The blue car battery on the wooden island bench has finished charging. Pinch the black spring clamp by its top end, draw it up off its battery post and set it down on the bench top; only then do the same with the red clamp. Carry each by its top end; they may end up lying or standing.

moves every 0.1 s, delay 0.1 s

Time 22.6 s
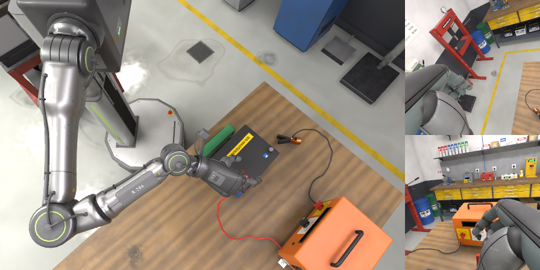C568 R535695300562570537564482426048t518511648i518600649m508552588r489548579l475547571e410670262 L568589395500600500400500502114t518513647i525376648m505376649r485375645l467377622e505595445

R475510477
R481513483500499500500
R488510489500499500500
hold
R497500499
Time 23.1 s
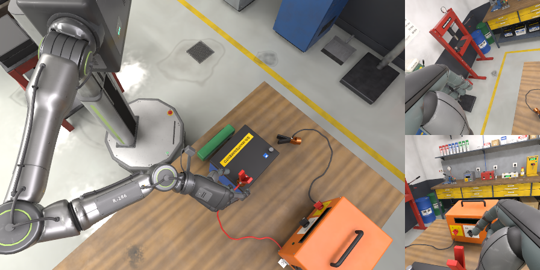C568 R528700292561569539566483427048t518511648i518600649m508552588r489548579l475547571e401646259 L568589396500600500400500502114t518513647i525376648m505376649r485375645l467377622e505595445

hold
hold
R504504505500501500500t500502500i500499500
R510512509t500505500i500495500
R516518512500501500500t500506500
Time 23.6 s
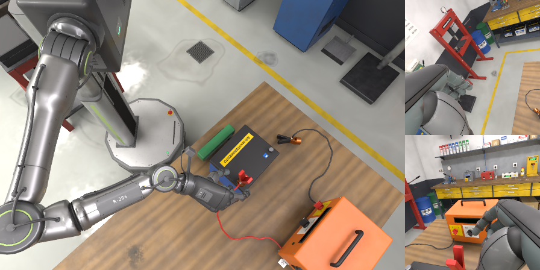C568 R528701292561570538566483427046t518511648i518600649m508552588r489548579l475547571e401648259 L568589396500600500400500502114t518513647i525376648m505376649r485375645l467377622e505595445

R518520514t500505500i500495500
R516517513t500505500i500495500
R511513511t500504500i500495500
R506507507t500504500i500495500
Rt500504500i500495500
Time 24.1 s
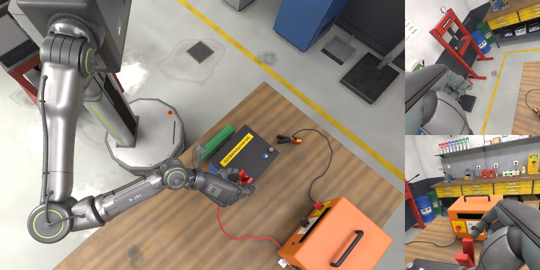C568 R535708297561570538566483427034t518519648i518591649m508552588r489548579l475547571e404677265 L568589395500600500400500502114t518513647i525376648m505376649r485375645l467377622e505595445

Ri500495500
Rt500504500i500495500
Rt500504500i500495500
Rt500504500i500495500
R499498502t500504500i500501500
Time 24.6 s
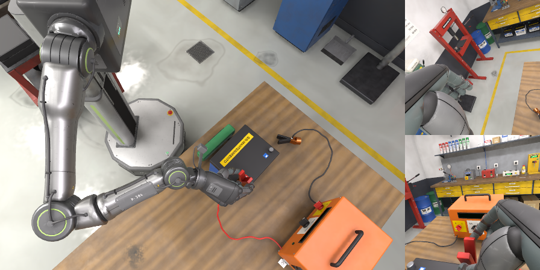C568 R536709297561570538566483427025t518525648i518585649m508552588r489548579l475547571e404680266 L568589395500600500400500502114t518513647i525376648m505376649r485375645l467377622e505595445

Rt500504500i500501500
Rt500504499i501494499
Rt501519496i502478495m500500497r500501497l500500498
R498495501t503533489i505465488m500500496r500500496l501500497
R498490501t504539486i506461485m500500496
